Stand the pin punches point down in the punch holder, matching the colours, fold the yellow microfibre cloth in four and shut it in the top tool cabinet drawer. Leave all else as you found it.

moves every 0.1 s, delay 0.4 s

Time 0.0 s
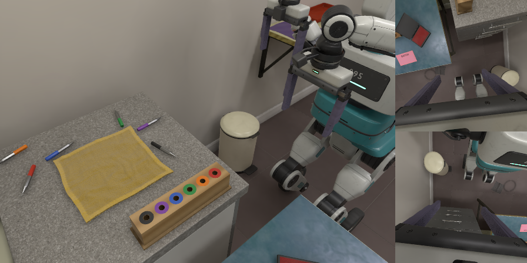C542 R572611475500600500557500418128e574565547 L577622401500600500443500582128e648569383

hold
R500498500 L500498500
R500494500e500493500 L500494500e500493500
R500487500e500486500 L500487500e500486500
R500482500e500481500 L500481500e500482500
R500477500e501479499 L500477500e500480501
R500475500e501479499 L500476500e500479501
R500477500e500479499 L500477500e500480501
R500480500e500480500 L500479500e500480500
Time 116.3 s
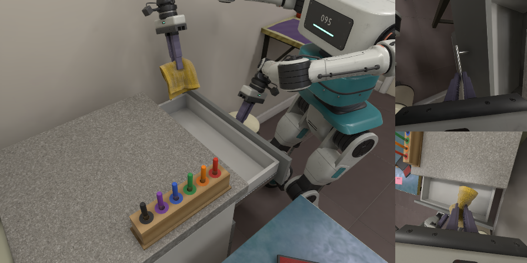C542 R485626480516592465439537570012e531579550 L542689470459585467434448446012e571599424

R517521476
R515528480
R510535486
R506541491
R505544494
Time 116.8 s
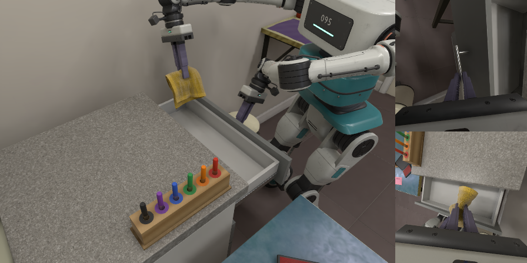C542 R492632471516592465439537570012e531581550 L542689470460585467434448446012e571599424

R504544496
R503543498
R500542500
R496538504500499501500
R493534509
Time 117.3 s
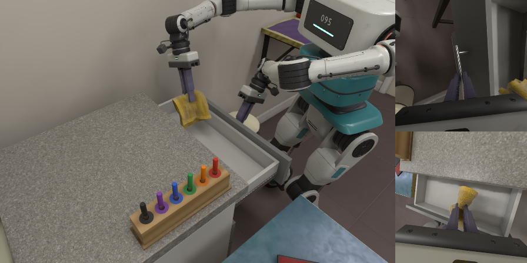C542 R496654465516592465439537570012e531591548 L542689470460585467434448446012e571599424

R490530513
R488527515
R487523516
R488520517
R489517515
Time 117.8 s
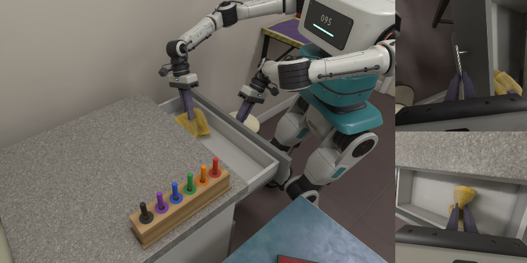C542 R494677468516592465438537569012e533603546 L542689470460585467434448446012e571599424

R491515511
R494509507
R497505504500500500540
R498502502500500500540
R499501501500500500540
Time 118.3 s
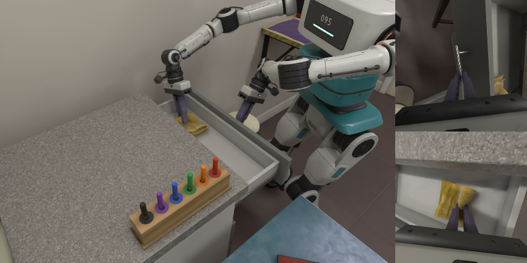C542 R488688475516592465438537569012e534607545 L542689470460585467434448446012e571599424

R500500501500500500540
R500500500500500500521
R500500500
hold
hold
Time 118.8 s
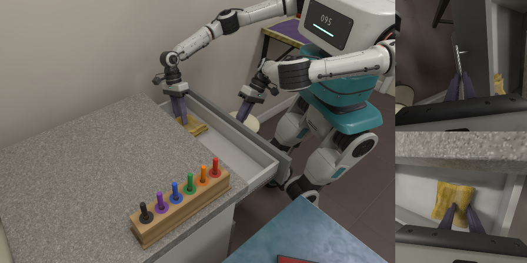C542 R486690477516592465439537570045e534608543 L542689470460585467433448446012e571599424

hold
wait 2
R499495502
R499489504
R498479506
R497471507
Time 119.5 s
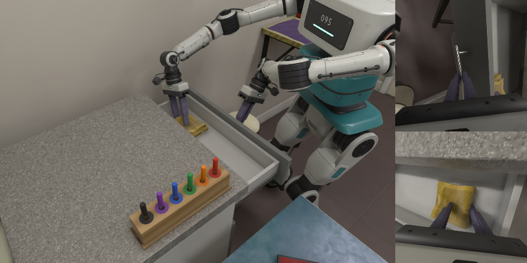C542 R486690477516592465439537570055e534608543 L542689470460585467433448446012e571599424

R495464507
R496459506
R496455505
R496453504
R496453504
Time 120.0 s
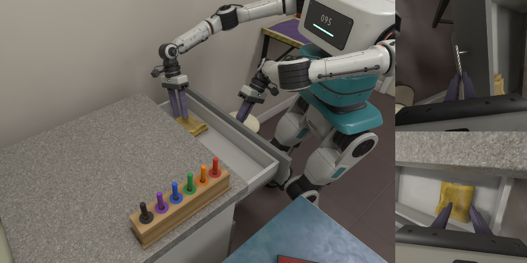C542 R485679480516592465439537570055e533602549 L542689470460585467433448446012e571599424

R496457503
R497468502
R498480501
R500491501
R500497500
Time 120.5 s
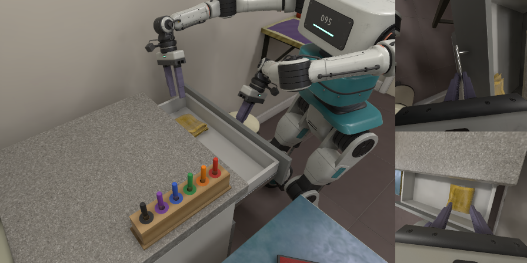C542 R483654482516592465439537570055e532591552 L542689470460585467433448446012e571599424

hold
hold
L495500499
L488500494
L476500484
